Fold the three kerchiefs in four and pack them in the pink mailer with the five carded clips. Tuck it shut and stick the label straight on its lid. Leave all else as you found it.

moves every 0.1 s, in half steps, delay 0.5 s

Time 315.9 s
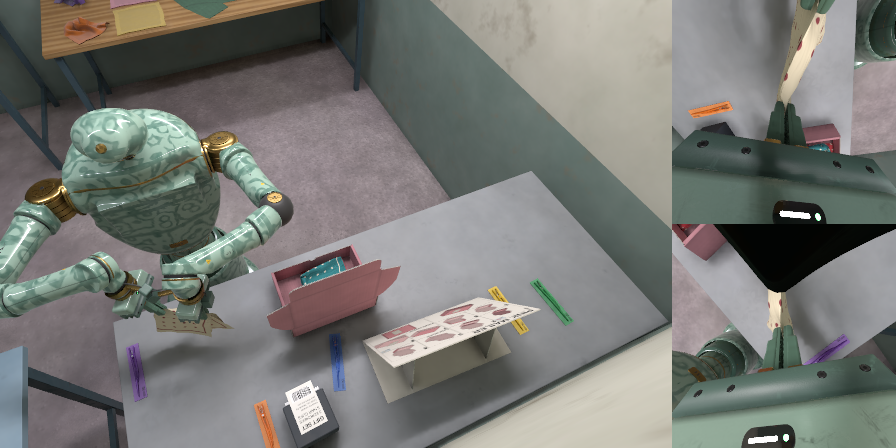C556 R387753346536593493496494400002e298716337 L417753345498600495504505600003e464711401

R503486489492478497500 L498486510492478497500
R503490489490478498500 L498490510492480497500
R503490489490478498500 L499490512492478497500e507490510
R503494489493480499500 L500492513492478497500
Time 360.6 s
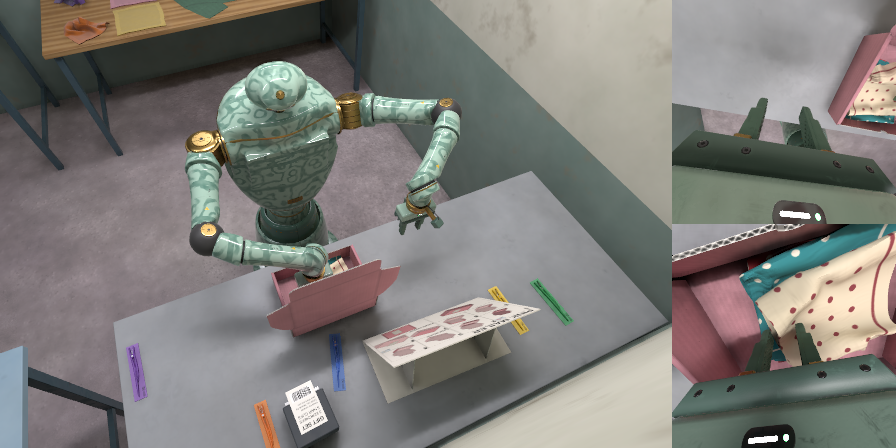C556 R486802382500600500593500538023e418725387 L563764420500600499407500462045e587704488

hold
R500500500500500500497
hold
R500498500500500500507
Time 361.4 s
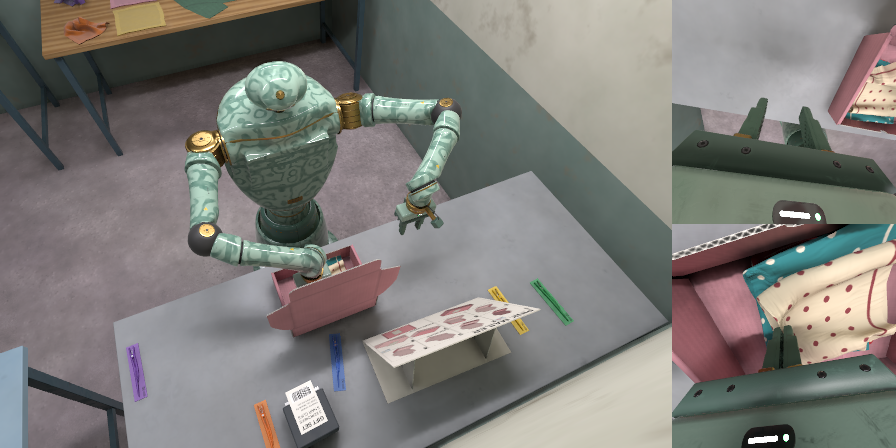C556 R485802381500600500593500538002e417725387 L563764420500600499407500462045e587704488

hold
hold
hold
hold
hold
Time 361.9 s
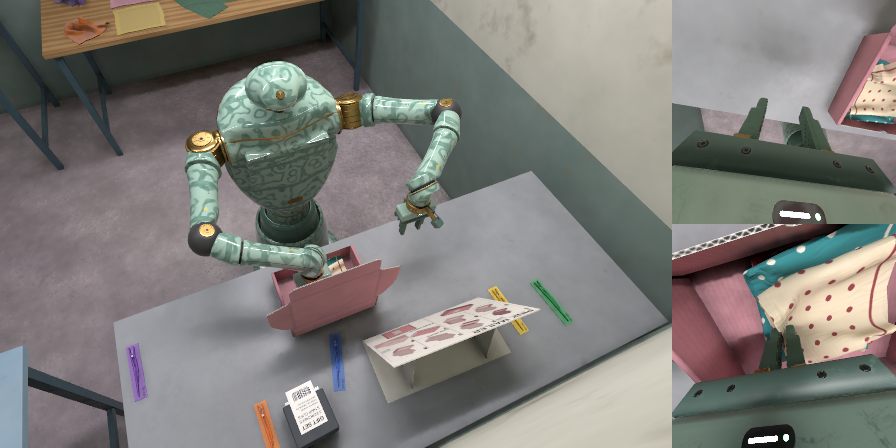C556 R485802381500600500593500538008e417725387 L563764420500600499407500462045e587704488

R496496505
R490494507
R488492508
R488494508
R489498510
R488500511 L500500500
R488500511
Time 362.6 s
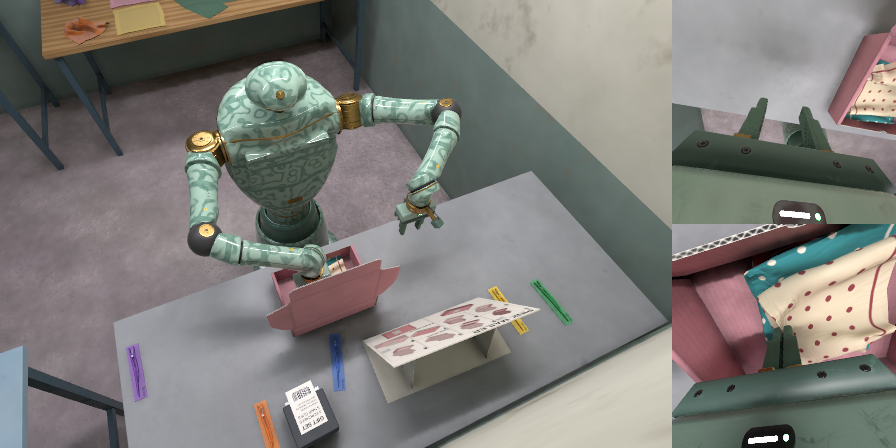C556 R484802382500600500593500538002e416724386 L563764420500600499407500462045e587705488

R489498513
R491498514
R490500512
R493500508
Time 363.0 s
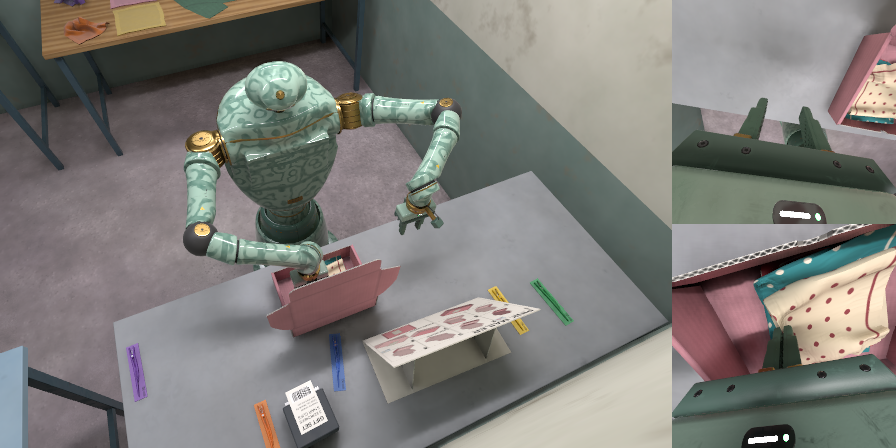C556 R482801384500600500593500538002e413724386 L563764420500600499407500462045e587705488

hold
hold
hold
R505500504
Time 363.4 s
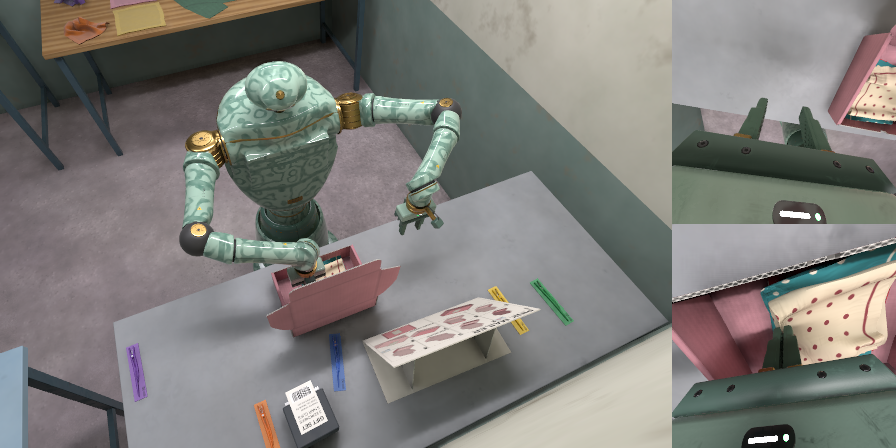C556 R480801386500600500593500538002e412723386 L563764420500600499407500462045e587705488

R509500509500500500512
R508498507
R506498503500500500522
R503496501
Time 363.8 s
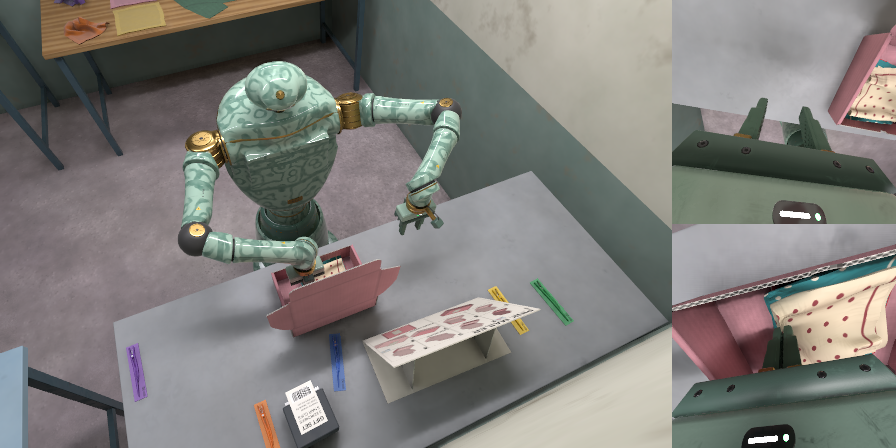C556 R479801387500600500593500538002e411723386 L563764420500600499407500462045e587705488

R501494502
R500486500
R497476499500500500503
R497464499
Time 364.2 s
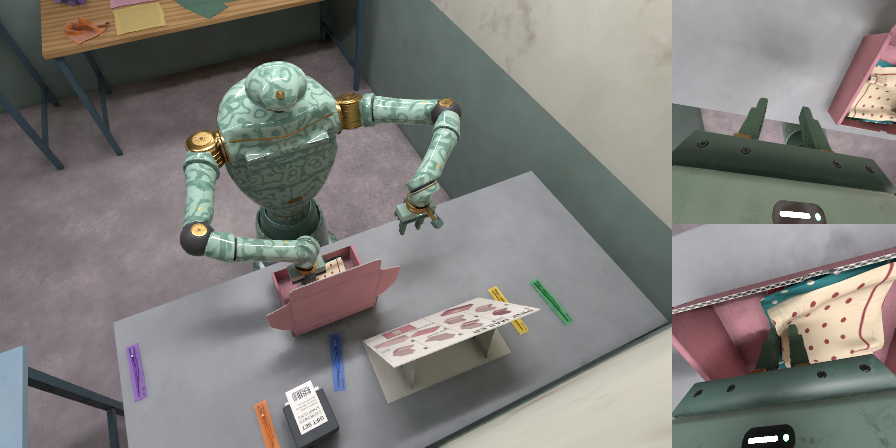C556 R480801388500600500593500538014e412724386 L563764420500600499407500462045e587705488

R496456497
R494452497
R488450495500502500503
R478446491500506500500
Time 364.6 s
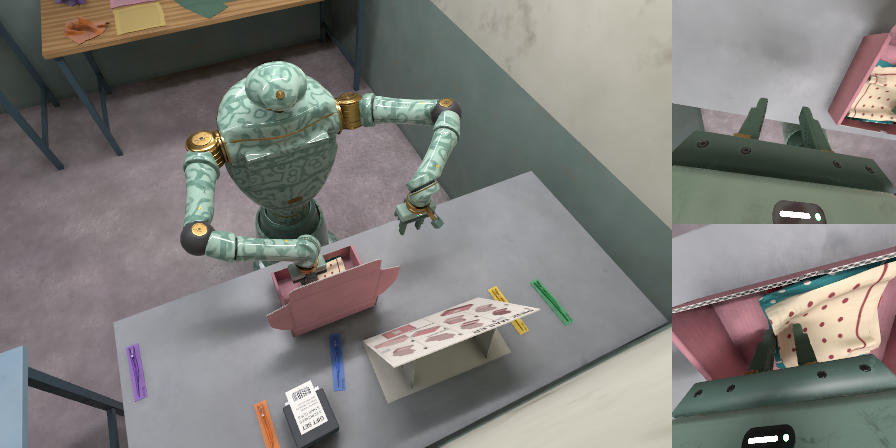C556 R481799388500600500593500538026e413723386 L563764420500600499407500462045e587705488

R463440485500506500500
R447438480500508500500
R436442477501508502504
R432452477501508502500
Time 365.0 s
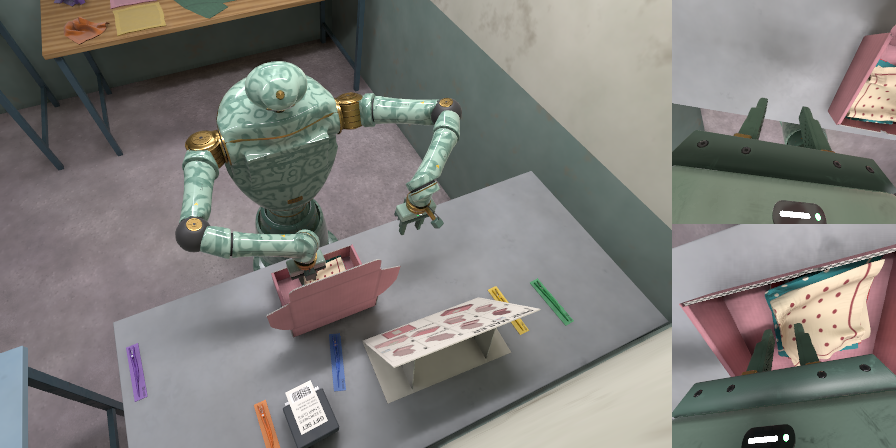C556 R480791388500600500593500538029e411717386 L563764420500600499407500462045e587705488

R431462475499508503500
R428472474498508501500
R426478475500506500503
R421482473501506502500
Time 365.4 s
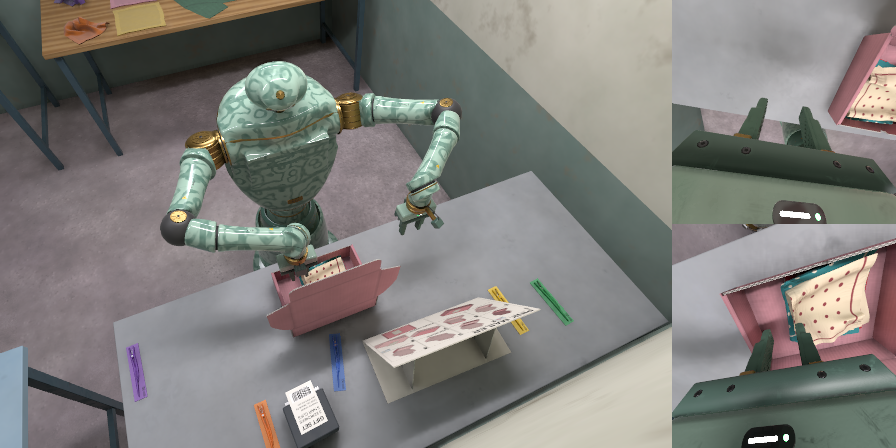C556 R473779385501600500594499534032e402710387 L563764420500600499407500462045e587705488

R416484472501508502500
R410488470500508500500
R412492473501508502500
R443496482
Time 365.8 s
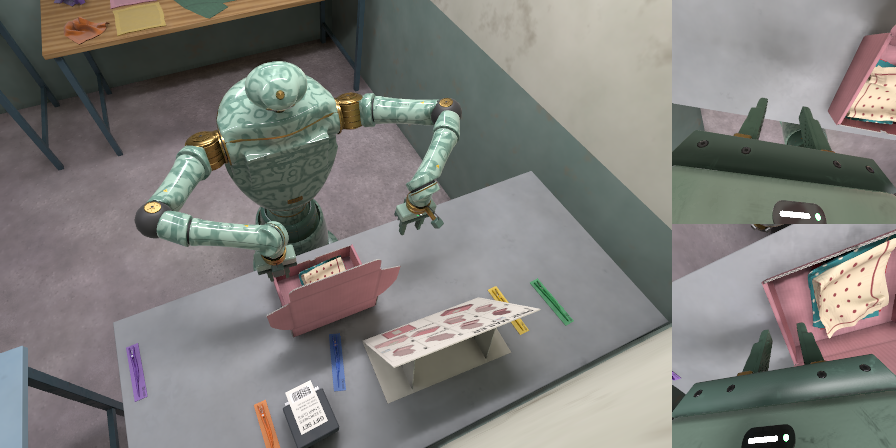C556 R456770379501600499596499527039e384705390 L563764420500600499407500462045e587705488

hold
R499500498498500501500
hold
hold
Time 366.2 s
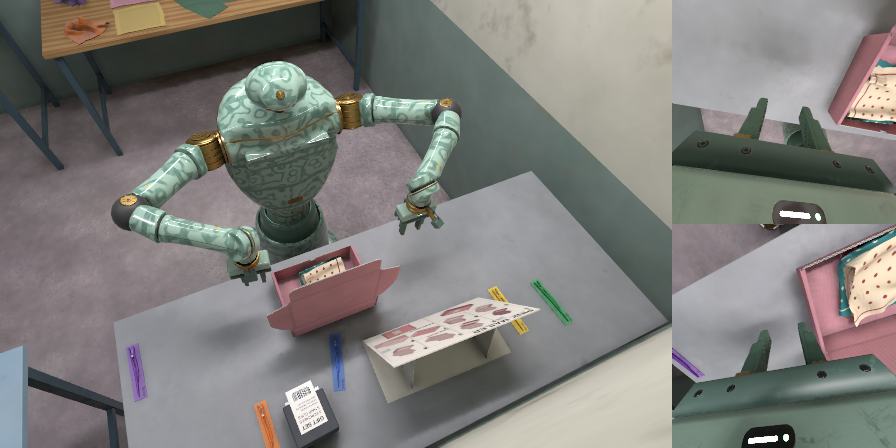C556 R438767374501600500597499523039e369705396 L563764420500600499407500462045e587705488

R461498502
R420498503500504500500
R399498505
R397500506501504502500
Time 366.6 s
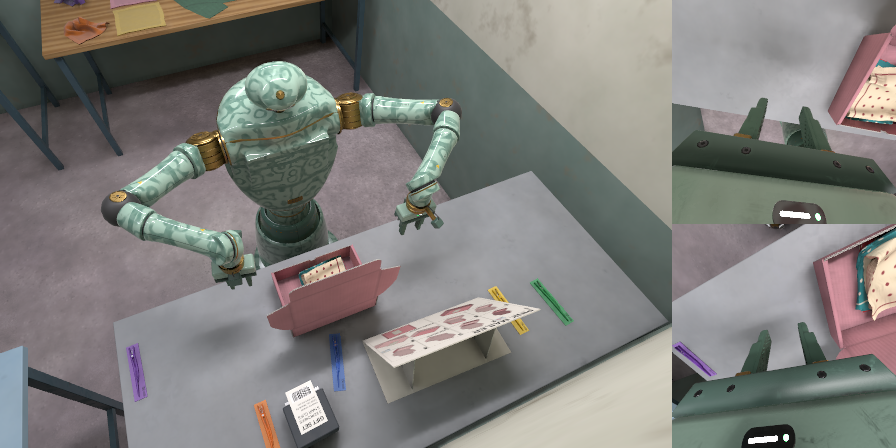C556 R434767372500600500598500521039e367705397 L563764420500600499408500462045e587705488

R401498504501504502500
R401498504501506502500
R398498503
R403500505499504503500
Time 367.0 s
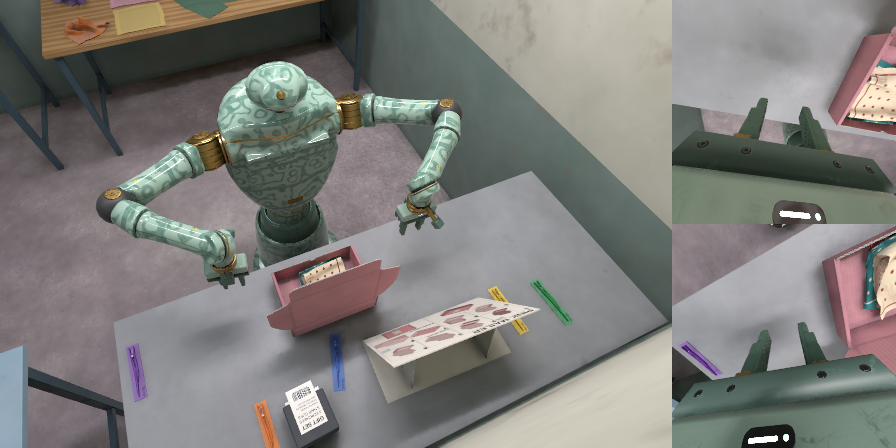C556 R426766373501600500598499520039e360707401 L563764420500600499407500462045e587705488

R431498502
R460498501499502503500
R478498500
R488500502501502502500
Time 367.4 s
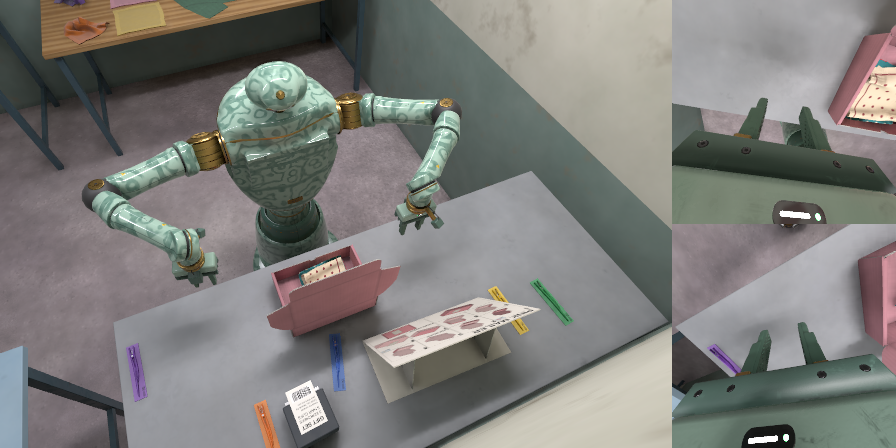C556 R405766374501600500599499517039e345712413 L563764420500600499407500462045e587705488

hold
hold
hold
hold
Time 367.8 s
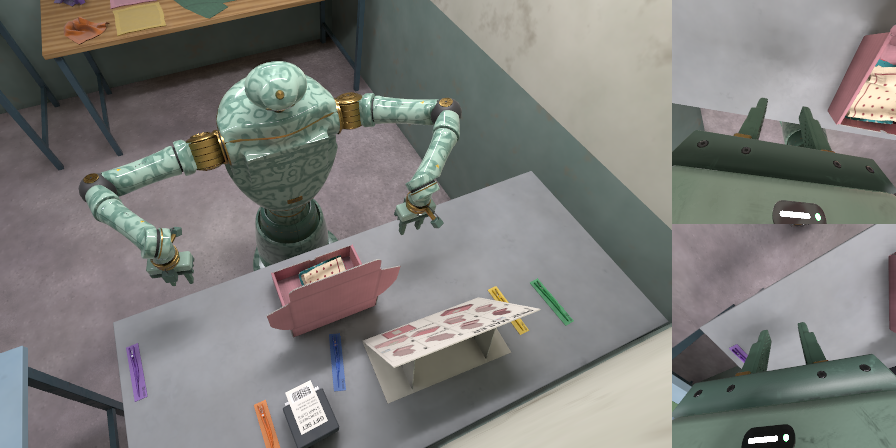C556 R390766375500600500599500515039e337718423 L563764420500600499408500462045e587705488

hold
hold
hold
hold
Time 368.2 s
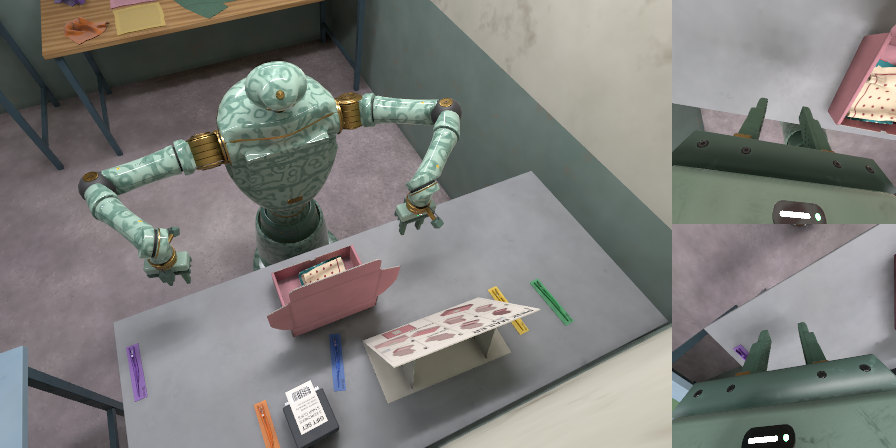C556 R389766375500600500599500514039e337718423 L563764420500600499407500462045e587705488

hold
hold
R503500501
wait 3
B501501500
B504506499
B508514497
B513522496
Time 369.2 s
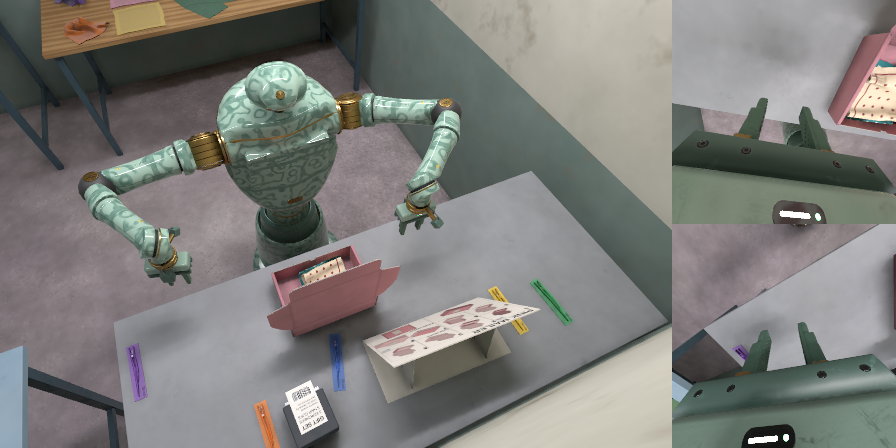C556 R390766375500600500599500514039e337717423 L563764420500600499407500462045e587705488

B517528495
B520534493
B523538492
B525542492
B526544492
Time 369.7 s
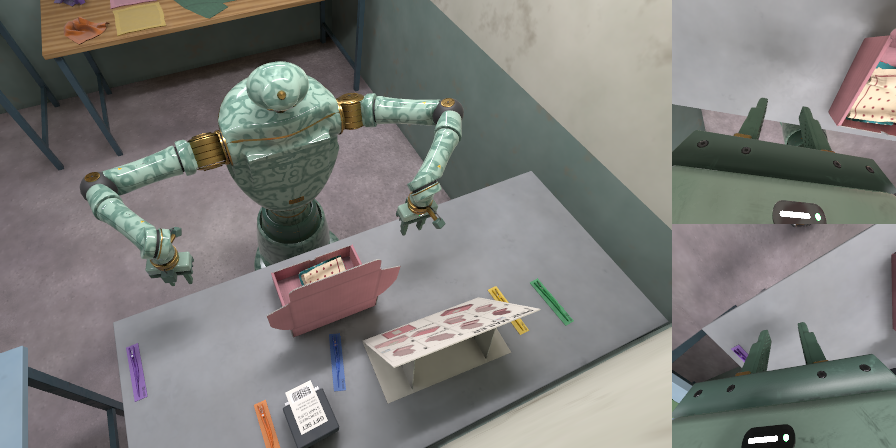C556 R393767375500600500599500514039e342717423 L566764419500600499407500463045e593705486

B527544491
B527543491
B525541492
B522537493
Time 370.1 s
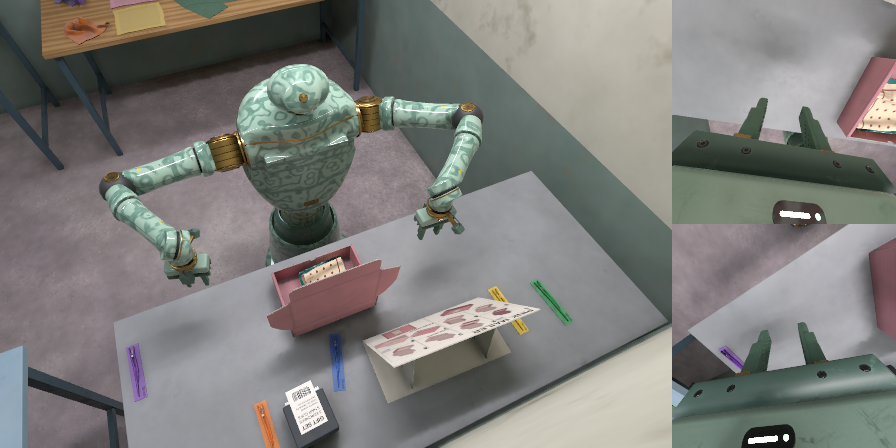C556 R407766373500600500599500512039e358717422 L581764414500600499407500464045e610705480

B519532494
B515526495
B511519496
B506511498
